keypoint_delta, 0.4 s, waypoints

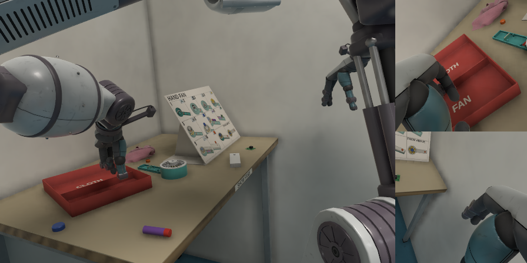R 497 170 1063, 0 100 0, -22 0 98, 119, tips 21 -14 152, 30 130 154, 6 130 155. L -256 284 797, 1 100 1, 58 0 -81, 23, tips 24 -28 134, 25 -88 136, 9 -54 93. Base. Camera 358, -2 21 98, 100 8 0

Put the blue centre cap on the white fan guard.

R500500499500500501500501501t500500500i500500500m500500500 L402516372505500498492499499t500500500i500500500m500500500 B500500500
